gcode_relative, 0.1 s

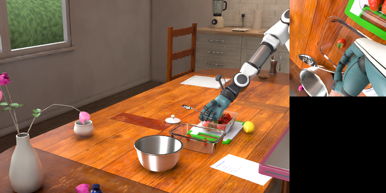R 685 1 143, 21 98 -7, 34 -13 -93, 0, tips 18 38 105, 20 50 107, 7 45 62, -10 43 55. Camera 103 1327 643, 52 -81 -28, -84 -54 0

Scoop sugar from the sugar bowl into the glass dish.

G91 G1 X-11.7 Y-6.5 Z-1.4 A-0.9 B1.7 C1.5 S0.5
